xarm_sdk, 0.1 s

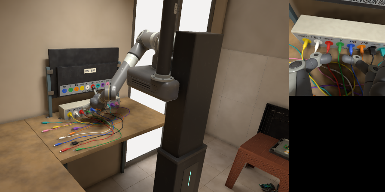R 611 93 79, 78 3 -62, 7 -100 4, 24, tips 0 -25 158, 30 125 157, 0 22 160, -30 123 158. Base. Camera -623 775 675, 69 -65 -33, -66 -74 8
arm.set_servo_cartesian([610.8, 92.8, 78.9, 176.4, -51.4, 6.8])
arm.set_gripper_position(133)
arm.move_thumb(0.0, -24.8, 158.0)
arm.move_index(30.3, 124.9, 156.8)
arm.move_middle(0.0, 22.4, 160.4)
arm.move_ring(-30.3, 123.3, 158.2)
base.move(0.0, 0.0, 0.0)

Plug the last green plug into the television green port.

arm.set_servo_cartesian([587.4, 107.2, 97.7, 175.9, -50.7, 15.2])
arm.set_gripper_position(115)
arm.move_thumb(0.0, -23.0, 157.6)
arm.move_index(30.3, 124.8, 156.9)
arm.move_middle(0.0, 21.3, 160.4)
arm.move_ring(-30.3, 126.0, 155.6)
base.move(0.2, 0.0, 0.0)
